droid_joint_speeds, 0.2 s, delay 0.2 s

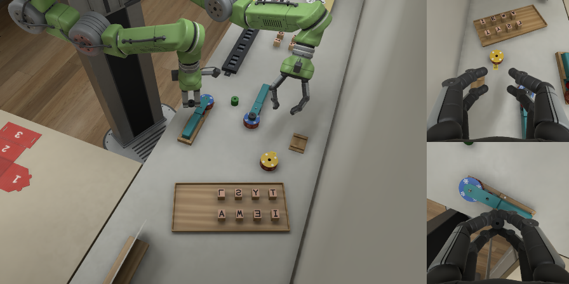R joints -30 -33 96 45 125 140 -167, 406 -14 93, -1 -2 -100, 80 -60 1, 0, tips 19 -6 146, 18 6 146, -18 5 146, -18 -7 146. L joints 10 14 56 39 77 -118 62, 652 150 149, 26 -56 -78, -91 -42 0, 36, tips 18 26 147, 18 -26 146, -18 -26 147, -18 26 146. Torso joints 706. Base. Camera 961 -431 874, -41 38 -83, 68 73 0

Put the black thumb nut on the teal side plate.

[-0.18, 0.10, -0.22, 0.04, 0.12, -0.21, 0.07, 1.00, 0.000, 0.000, 0.000, 0.000, 0.000, 0.000, 0.000, 0.000, 0.000, 0.000, 0.000, 0.000, 0.00, 0.00, 0.00, 0.00, 0.00, 0.00, 0.00, 0.71, 0.000, 0.000, 0.000, 0.000, 0.000, 0.000, 0.000, 0.000, 0.000, 0.000, 0.000, 0.000, 0.000, 0.000, 0.000, 0.00]
